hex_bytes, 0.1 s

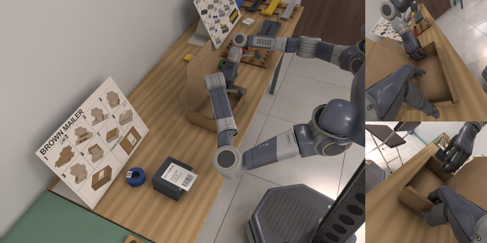R 207 1022 1138, 0 100 0, -48 0 -88, 3, tips 16 40 122, 22 58 125, 4 59 123, -12 58 121, -27 58 109. L 132 953 945, -6 99 -8, -24 -10 -97, 96, tips 15 11 123, 21 -104 125, 4 -106 125, -13 -104 122, -28 -103 103. Base. Camera 1063, -1 74 67, 100 2 0

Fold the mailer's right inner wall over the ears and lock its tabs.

800800800800800800FFF8008008008008008008008008008008008008008008008C27907D286D80D62F006800800800800800800800800800800800800800800800800800800
